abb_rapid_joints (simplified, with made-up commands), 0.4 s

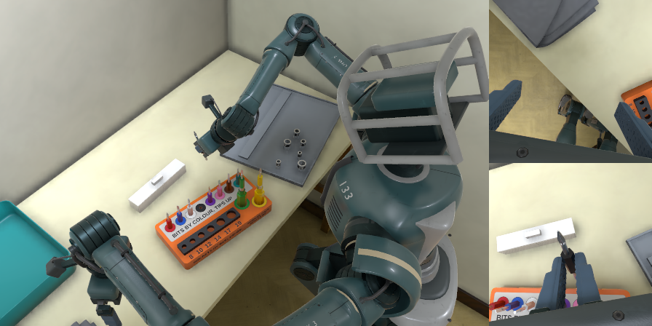R joints 114 26 -109 111 -108 85 107, 504 -111 187, 55 -23 -80, -37 -93 1, 13. L joints 121 55 -108 84 107 -100 43, 490 351 251, 0 0 -100, 26 -97 0, 110. Torso joints 272. Base. Camera 161 638 1060, 19 -63 -76, -96 -29 1
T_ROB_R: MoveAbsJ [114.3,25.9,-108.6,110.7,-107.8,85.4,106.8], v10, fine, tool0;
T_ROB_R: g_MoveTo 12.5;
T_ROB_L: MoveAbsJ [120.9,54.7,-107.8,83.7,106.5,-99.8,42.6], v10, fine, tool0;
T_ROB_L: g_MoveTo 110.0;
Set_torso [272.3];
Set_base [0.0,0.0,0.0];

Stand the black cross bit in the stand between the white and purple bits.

T_ROB_R: MoveAbsJ [109.9,5.7,-113.6,108.5,-118.3,93.0,127.7], v300, fine, tool0;
T_ROB_R: g_MoveTo 0.5;
T_ROB_L: MoveAbsJ [120.9,54.7,-107.8,83.7,106.6,-99.8,42.6], v10, fine, tool0;
Set_base [-0.2,-0.2,0.0];
